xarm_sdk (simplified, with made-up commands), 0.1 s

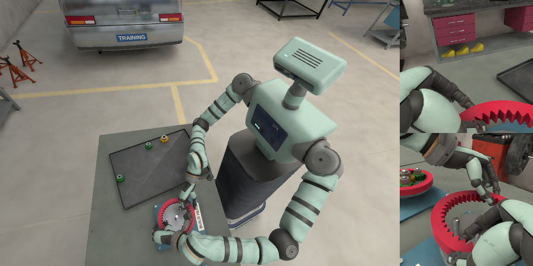R 494 110 96, -7 63 -77, 99 11 0, 5, tips 13 27 104, 14 51 105, 5 38 53. L 627 111 96, -10 -64 -76, -99 16 0, 7, tips 14 -25 104, 14 -50 105, 5 -38 53. Base. Camera 626 301 878, -34 -53 -77, -89 46 8
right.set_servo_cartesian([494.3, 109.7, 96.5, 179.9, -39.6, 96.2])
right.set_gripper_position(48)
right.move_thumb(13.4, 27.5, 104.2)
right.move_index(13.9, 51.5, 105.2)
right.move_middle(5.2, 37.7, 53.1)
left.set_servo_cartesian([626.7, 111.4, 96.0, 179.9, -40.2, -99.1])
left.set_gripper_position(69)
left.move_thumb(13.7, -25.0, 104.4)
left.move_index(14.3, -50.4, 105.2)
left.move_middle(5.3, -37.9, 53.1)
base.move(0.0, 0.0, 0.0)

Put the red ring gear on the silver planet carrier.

right.set_servo_cartesian([493.9, 108.5, 95.3, 179.9, -39.6, 96.5])
right.set_gripper_position(0)
right.move_thumb(14.6, 42.0, 99.3)
right.move_index(16.0, 35.9, 99.3)
right.move_middle(5.2, 37.8, 53.0)
left.set_servo_cartesian([626.5, 110.9, 95.3, 179.9, -40.2, -99.0])
left.set_gripper_position(0)
left.move_thumb(16.3, -41.2, 99.3)
left.move_index(16.1, -35.4, 99.2)
left.move_middle(5.3, -37.9, 53.0)
base.move(0.2, 0.2, 0.0)
